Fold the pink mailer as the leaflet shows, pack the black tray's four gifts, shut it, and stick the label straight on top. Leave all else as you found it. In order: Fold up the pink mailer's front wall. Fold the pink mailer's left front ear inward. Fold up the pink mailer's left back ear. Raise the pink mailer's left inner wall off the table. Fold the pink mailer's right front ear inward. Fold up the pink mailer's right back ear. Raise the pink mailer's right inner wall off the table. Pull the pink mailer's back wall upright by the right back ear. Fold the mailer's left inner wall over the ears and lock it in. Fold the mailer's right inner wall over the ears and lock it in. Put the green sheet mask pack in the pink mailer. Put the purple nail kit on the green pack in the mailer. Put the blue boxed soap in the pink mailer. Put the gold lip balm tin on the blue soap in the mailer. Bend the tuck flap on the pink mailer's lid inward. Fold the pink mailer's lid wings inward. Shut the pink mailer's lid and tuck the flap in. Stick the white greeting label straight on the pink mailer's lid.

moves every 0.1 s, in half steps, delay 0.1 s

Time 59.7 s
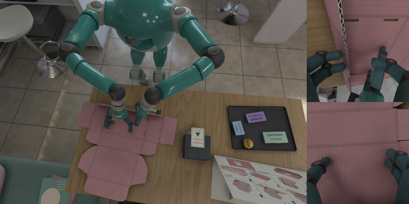C569 R446725297487588455402496521105t500438645i512561647m488561647e397663369 L470714308460591493479483404045t500531630i512466631m488472629e557658353

L498516478i500507498m500502500
L500510485i500508498m500498502
L505502504i500509498m500496502
L510490534i500509498m500496502
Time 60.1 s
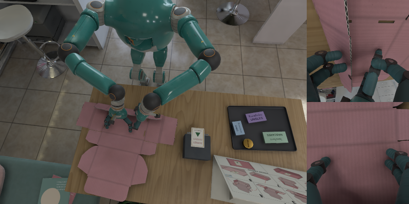C569 R446726297487588455402497521106t500438645i512561647m488561646e396663369 L469716305461592495480486403044t500531630i512467631m488473629e553659352

L515490560m500497501
Rt500497500 L518502574i500505499
L515512560
L508510529i500499501
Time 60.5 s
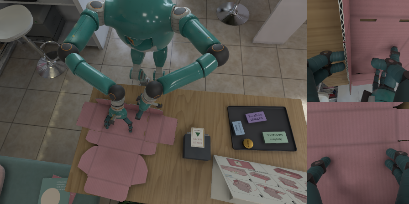C569 R446726297487588455402497521106t500438646i512561647m488561646e396663369 L472714319461592494480485403042t500531630i512474629m488470631e561656355

Rm500501501 Li500496501
Li500495501
hold
hold
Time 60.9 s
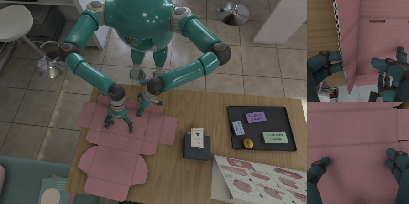C569 R446725297487588455402496521105t500438646i512561647m488561647e396663369 L473715321461592494480485403044t500531630i512471630m488470631e563656356

L506484507505502498500t500502501i500496503m500497502
L512466518510502497500t500506507i500488514m500488513
L518462524509500499500t500518515i500480516m500480515
L523470529508500497500t500525514i500477512m500477512
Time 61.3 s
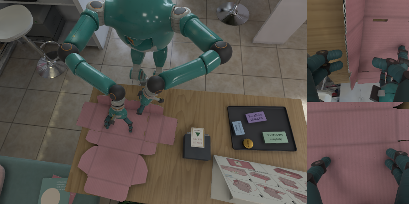C569 R446725297487588455402496521105t500438646i512561647m488561647e396663369 L475710324462592498479490403056t500535634i512462639m488462639e564655357

L529480529506500496500t500523508i500486504m500486504
Rm500500499 L535490531504500495500t500514502i500489501m500489501
L539498531502500494500
L540502529
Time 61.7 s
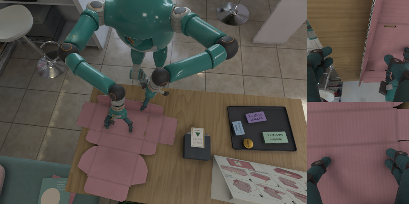C569 R446725297487588455402496521106t500438646i512561647m488561647e396663369 L482706331464593501479493402102t500561646i512442647m488442646e569652361

L540504529501500496500e533492526
L540504529502500494500e532488528
Rm500500501 L540504529500500494500e530492527
L540504529500500494500e533502526
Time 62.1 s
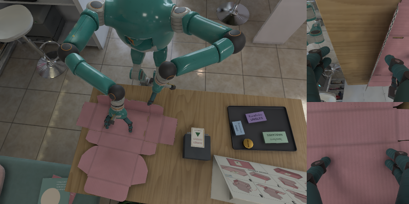C569 R446726297487588455402497521106t500438646i512561647m488561646e396663369 L490707339468595501479494402105t500561645i512439647m488440646e577651367

L542506530502500494500e532502528
L540506529502500494500
L538510528502500494500
L538518524502500494500
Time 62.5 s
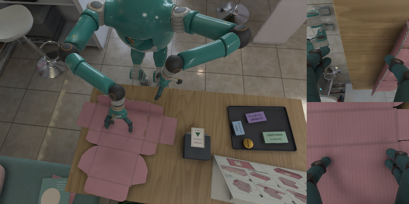C569 R446725297487588455402496521106t500438646i512561647m488561647e396663369 L499707346471596501479495402105t500561645i512439647m488440646e584651373

L529532509
L516544493501500498500
L505548483
L497548480
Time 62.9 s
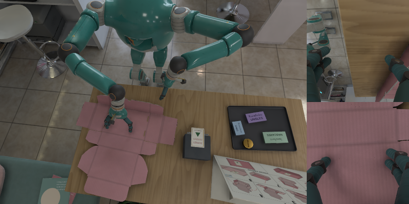C569 R446725297487588455402496521106t500438646i512561647m488561647e396663369 L505715347474596502479496402105t500561645i512439647m488440646e588653376

L497538481
Rt500497499 L497526486
Rm500499500 L499514491
hold
